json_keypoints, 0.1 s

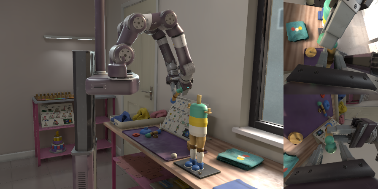R 420 103 409, 8 81 -58, -26 58 77, 53. L 390 133 383, 7 -64 -77, -97 -21 9, 24. Base. Camera 92 -1397 606, 5 99 -15, 100 -5 1
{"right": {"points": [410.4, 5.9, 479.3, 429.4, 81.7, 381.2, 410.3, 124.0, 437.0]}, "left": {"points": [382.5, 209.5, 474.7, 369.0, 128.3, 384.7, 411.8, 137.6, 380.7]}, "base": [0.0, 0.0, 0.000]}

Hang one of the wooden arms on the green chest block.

{"right": {"points": [410.0, 7.5, 477.4, 429.2, 83.3, 379.5, 410.1, 125.6, 435.3]}, "left": {"points": [382.2, 209.3, 475.0, 380.4, 130.7, 383.9, 399.9, 134.9, 382.0]}}
